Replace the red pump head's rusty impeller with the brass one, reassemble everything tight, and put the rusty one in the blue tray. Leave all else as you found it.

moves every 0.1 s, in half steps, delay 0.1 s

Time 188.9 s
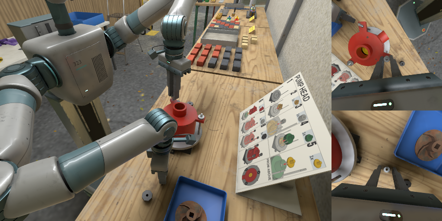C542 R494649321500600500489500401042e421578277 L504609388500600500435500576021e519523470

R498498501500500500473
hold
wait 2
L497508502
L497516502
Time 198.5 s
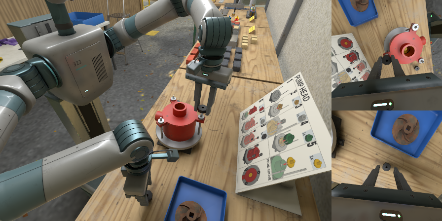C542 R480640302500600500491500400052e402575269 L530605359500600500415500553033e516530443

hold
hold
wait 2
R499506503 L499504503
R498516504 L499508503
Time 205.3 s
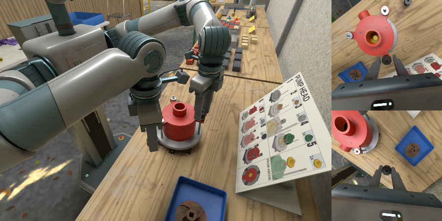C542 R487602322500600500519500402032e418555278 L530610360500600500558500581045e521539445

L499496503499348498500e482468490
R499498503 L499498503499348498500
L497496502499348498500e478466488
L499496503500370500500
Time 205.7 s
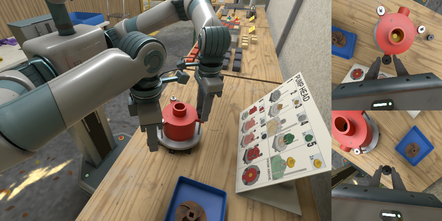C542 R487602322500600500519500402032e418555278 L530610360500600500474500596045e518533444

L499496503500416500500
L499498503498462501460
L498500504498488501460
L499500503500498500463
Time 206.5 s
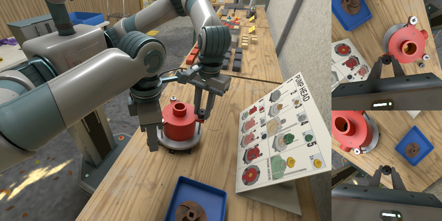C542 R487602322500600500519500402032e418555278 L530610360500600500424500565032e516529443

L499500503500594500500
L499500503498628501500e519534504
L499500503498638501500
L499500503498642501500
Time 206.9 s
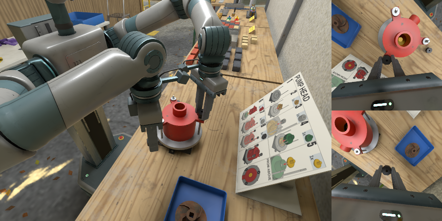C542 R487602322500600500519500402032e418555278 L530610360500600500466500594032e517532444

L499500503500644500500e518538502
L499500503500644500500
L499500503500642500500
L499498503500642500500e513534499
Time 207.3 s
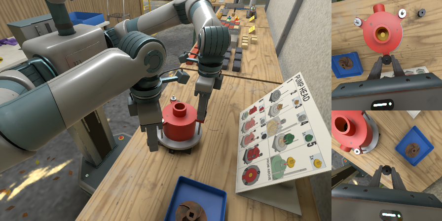C542 R487602322500600500519500402032e418555278 L530610360500600500547500588032e520537444

L499498503500642500500
L499498503501642502500e509532496
L499498503501642502500
L499498503500642500500e508528495
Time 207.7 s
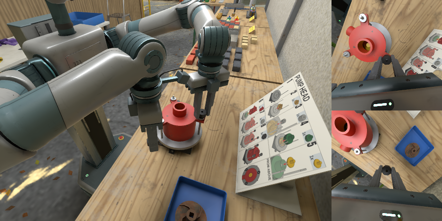C542 R487602322500600500519500402032e418555278 L530610360500600500597500525032e523542445

L499498503500642500500
L499498503500642500500e506524494
L499498503500642500500
L499498503500642500500e505522492
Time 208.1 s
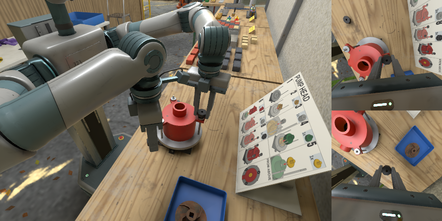C542 R487602322500600500519500402032e418555278 L530610360500600500584500446032e524547445

L499498503500642500500
L499498503500642500500
L499498503500642500500e504522495
L499498503500642500500
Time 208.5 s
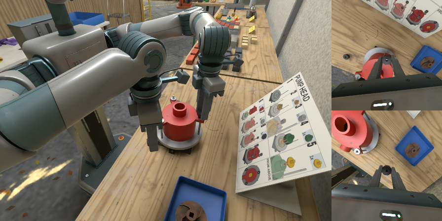C542 R487602322500600500519500402032e418555278 L530610360500600500516500401032e525551445

L499498503500642500500
L499498503500642500500e502518492
L499498503500636500500
L499498503500598500500
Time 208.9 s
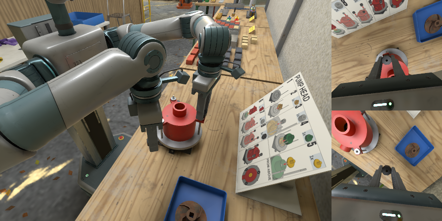C542 R487602322500600500519500402032e418555278 L530610360500600500438500421032e526554444

L499498503500548500513
L499498503500494500500
L498498504500452500500e496486498
L498498504500412500500e491464501
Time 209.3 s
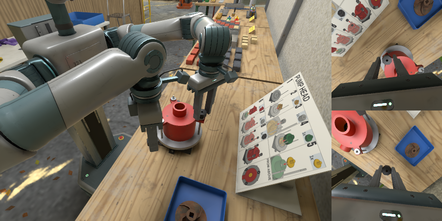C542 R487602322500600500519500402032e418555278 L530610360500600500421500439045e526555444

L498498504500382500500
L498498504500364500500e490466499
L498500504500358500500
L498498501500358500500
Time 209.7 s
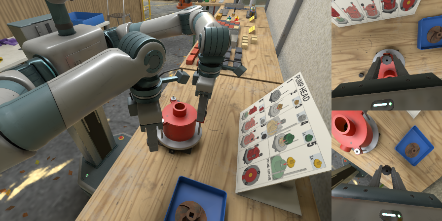C542 R487602322500600500519500402032e418555278 L530610360500600500475500403045e525549445

L498498501500362500500
L499496503500362500500
L499496503502360499500
L498498504500358500500e492482495
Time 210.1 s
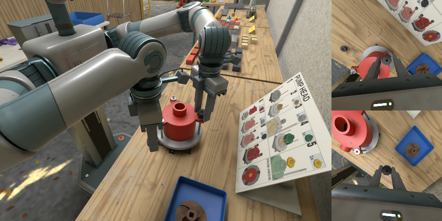C542 R487602322500600500519500402032e418555278 L530610360500600500554500416045e524546445

L498500504500356500500
L499498503500356500500
L499498503500356500500e488476493
L499498503500354500500
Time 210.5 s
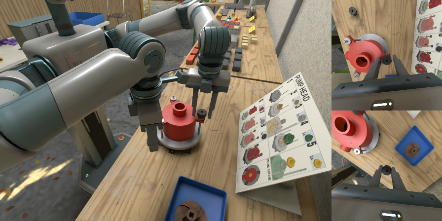C542 R487602322500600500519500402032e418555278 L530610360500600500599500484045e523543445

L499498503500352500500e486470493
L498498504500350500500
L498498504500350500500e485470491
L499498503500348500500
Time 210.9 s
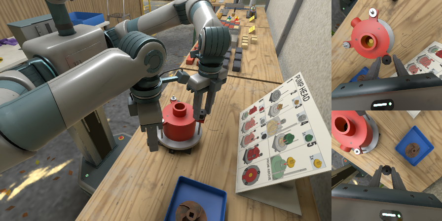C542 R487602322500600500519500402032e418555278 L530610360500600500576500565045e521538445

L499498503500348500500e481468489
L498498501500348500500
L499496503499348498500
L498496504499348498500e477468486
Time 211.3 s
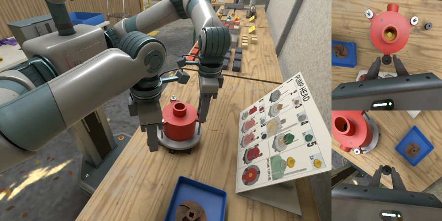C542 R487602322500600500519500402032e418555278 L530610360500600500498500600045e517532444

L499496503499348498500
L498498504500348500500e471464481
L499498503500348500500
L499498503500362500500e471468481
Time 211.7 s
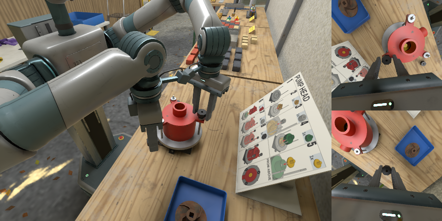C542 R487602322500600500519500402032e418555278 L530610360500600501421500561045e513525442

L499498503499408498500
L499498503499454498460
L499498503500486500460
L498498504498496501460
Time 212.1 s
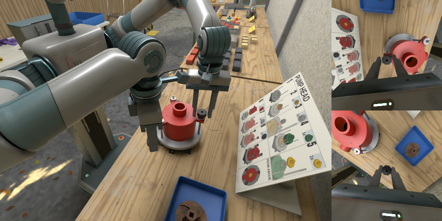C542 R487602322500600500519500402032e418555278 L530610360500600500401500514033e509520440

L499498503498500501490
L499498503498500501490
L499498503500500500490
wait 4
L499498503500550500500
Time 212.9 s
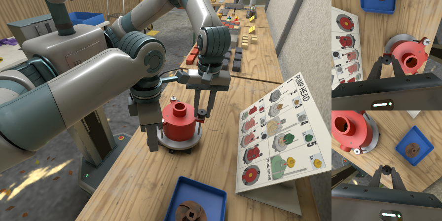C542 R487602322500600500519500402032e418555278 L530610360500600500401500513033e509520440

L499498503500600500500e523532506
L499498503500638500500
L499498503500648500500e530544509
L499498503500650500500
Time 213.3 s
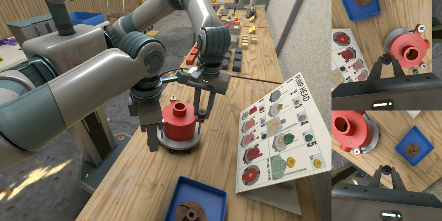C542 R487602322500600500519500402032e418555278 L530610360500600500416500555032e512524441

L499498503500652500500e528544506
L499498503500652500500
L499498503500652500500e524542504
L498498504501652502500
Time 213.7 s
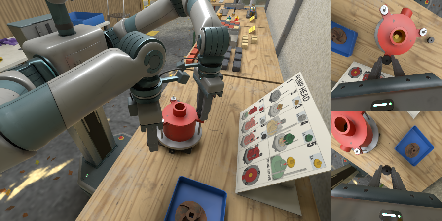C542 R487602322500600500519500402032e418555278 L530610360501600500489500599032e517530444

L498498504501652502500e519540500
L498498504501652502500
L498498504501652502500e514536496
L498498504501650502500
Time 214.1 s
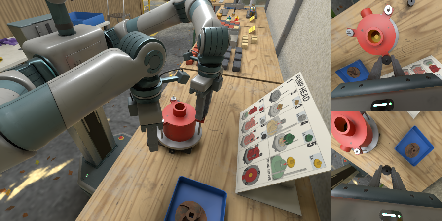C542 R487602322500600500519500402032e418555278 L530610360500600500570500571032e520537445

L498498504500648500500
L499498503500646500500e512534492
L499498503502646499500
L499498503502644499500e506526491
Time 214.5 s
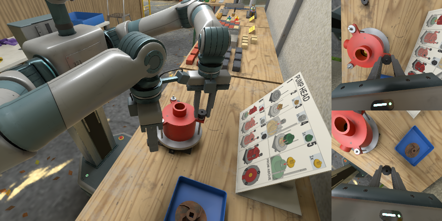C542 R487602322500600500519500402032e418555278 L530610360500600500600500492032e523542445

L499498503500644500500
L499498503500644500500e506526494
L499498503500646500500
L499498503500646500500e505524492
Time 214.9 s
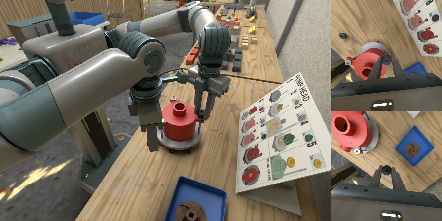C542 R487602322500600500519500402032e418555278 L530610360500600500560500420032e524547445

L499498503500646500500
L499498503500620500500
L499498503500574500500
L499498503500514500513e498500497
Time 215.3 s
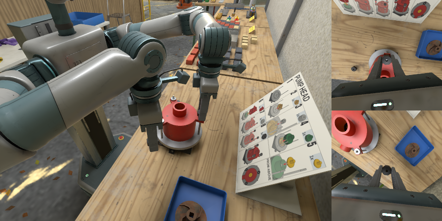C542 R487602322500600500519500402032e418555278 L530611360500600500482500402032e525551445

L499498503500458500500
L498498504500414500500
L497498502500384500500e495486496
L498498504499366498500
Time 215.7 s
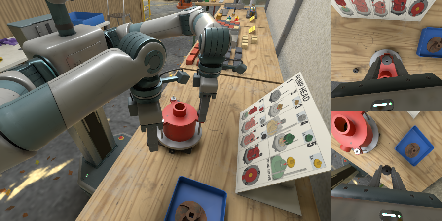C542 R487602322500600500519500402032e418555278 L530611360500600500492500400045e525550445

L499498503499358498500e493478497
L498498504500356500500
L499498503500356500500e490476495
L499498503500356500500
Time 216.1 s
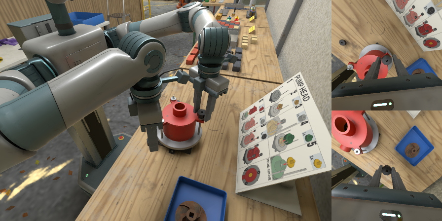C542 R487602322500600500519500402032e418555278 L530611360500600500566500425045e524546445

L498498501500354500500
L498496504500354500500e490478495
L498498504500352500500
L499498503500350500500e485470495
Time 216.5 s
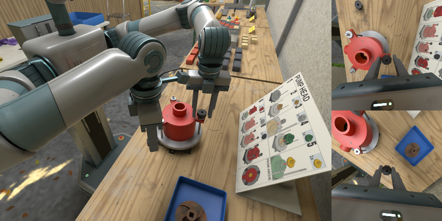C542 R487602322500600500519500402032e418555278 L530611360500600500600500500045e522542445

L499498503500348500500
L499498503500348500500e483470492
L499498503499348498500
L498498504499348498500e482468490
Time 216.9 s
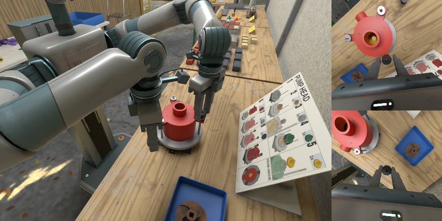C542 R487602322500600500519500402032e418555278 L530611360500600500564500577045e520536444

L497498502499348498500
L499496503498348501500e480468487
L499498503498348501500
L499496503500348500500e473466484
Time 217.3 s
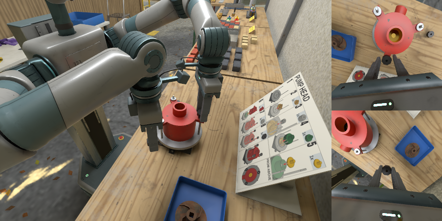C542 R487602322500600500519500402032e418555278 L530611360500600500480500598045e517530443

L497498502500348500500
L499496503500360500500e471466481
L499498503499402498500
L499498503499450498460
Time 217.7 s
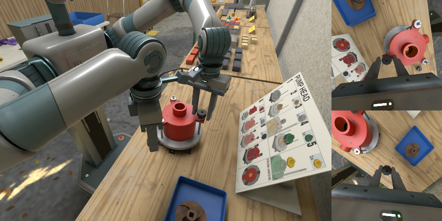C542 R487602322500600500519500402032e418555278 L530611360500600500412499548045e512524441

L499498503500484500460
L499498503500496500463
hold
hold
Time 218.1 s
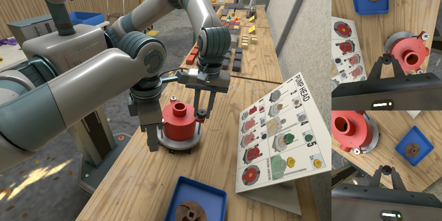C542 R487602322500600500519500402032e418555278 L530611360500600500404500527032e510522440

hold
L499498503500548500500
L499498503500596500500
L499498503500634500500e531544511
L499498503500646500500
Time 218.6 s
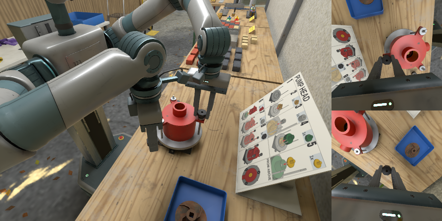C542 R487602322500600500519500402032e418555278 L530611360500600500412500547032e512524441

L499498503500648500500e526542507
L499498503500648500500
L498498504500648500500e523540502
L498498504501648502500
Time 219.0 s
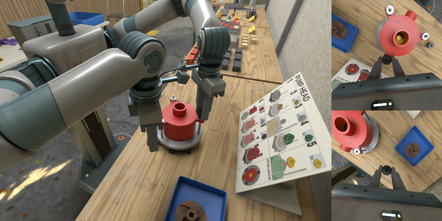C542 R487602322500600500519500402032e418555278 L530611360501600500478500598032e517530443

L498498504501648502500e519540500
L498498504501648502500
L498498504501648502500e515536497
L498498504501648502500
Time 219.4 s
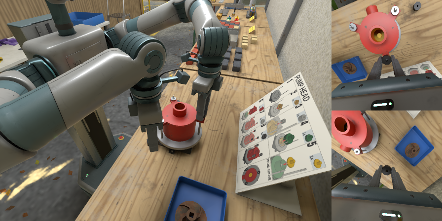C542 R487602322500600500519500402032e418555278 L530611360501600500560500580032e520536445

L498498504501648502500e512534492
L498498504500648500500
L498498504500648500500e510532493
L499498503502648499500
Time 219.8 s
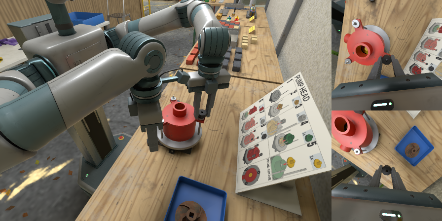C542 R487602322500600500519500402032e418555278 L530611360500600500600500506032e523542445

L499498503502648499500e507530493
L499498503500648500500
L499498503500648500500e506524494
L499498503500648500500
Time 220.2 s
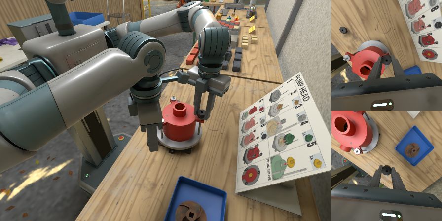C542 R487602322500600500519500402032e418555278 L530611360500600500570500428032e524547445

L499498503500648500500
L499498503500640500500e504522495
L499498503500602500500
hold
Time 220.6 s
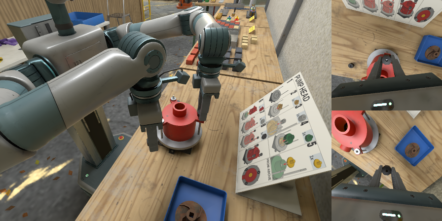C542 R487602322500600500519500402032e418555278 L530611360500600500492500400032e525550445

hold
L498498504500510500500
hold
hold
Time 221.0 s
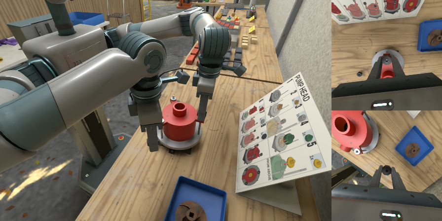C542 R487602322500600500519500402032e418555278 L530611360500600500471500404032e525551445

L498498504500506500516
hold
hold
hold
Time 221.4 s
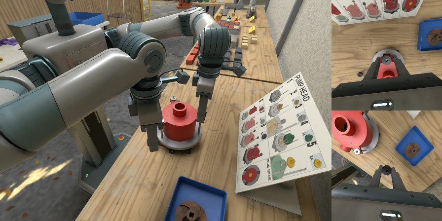C542 R487602322500600500519500402032e418555278 L530611360500600500469500405048e525551445

L499494503
L499484503
L499464503500498500500
L498442504500492500500
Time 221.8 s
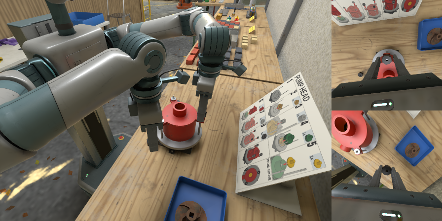C542 R487602322500600500519500402032e418555278 L530609360500600500468500405048e525551445

L496426512499470498500
L490420525499436498500e489452516
L486436545500406500503e486428540
L482462564500384500500e484418560
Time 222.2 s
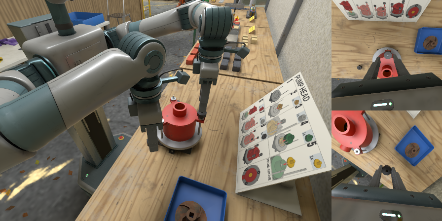C542 R487602322500600500519500402032e418555278 L529598362500600500490500401048e524545446

R499498506 L480490575500374500500e490430573
R500498512 L478514581500368500500e498454578
R502498522 L477528579498366501500e502470573
R505500537 L478538576499364503500e501478568
